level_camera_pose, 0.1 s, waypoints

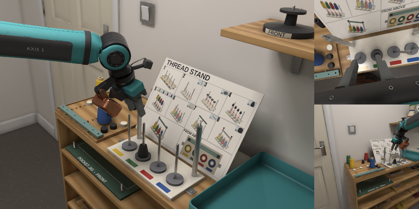R -47 468 874, 27 93 25, 69 -1 -72, 40. Camera 648, 2 46 89, 100 -4 0
R488617468527593525569499428040

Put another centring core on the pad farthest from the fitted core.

R482615477524593528576500435040
